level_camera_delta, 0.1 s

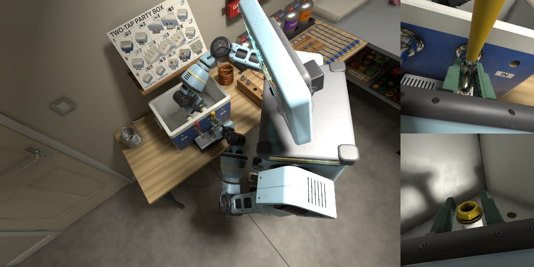R -135 930 670, 42 86 28, 73 -50 47, 42. L -66 916 557, -53 36 77, 82 0 57, 23. Base. Camera 1079, -14 87 46, 99 16 0

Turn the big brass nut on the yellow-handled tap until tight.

R500501501498500501500 L500500501500500500477 B500500500
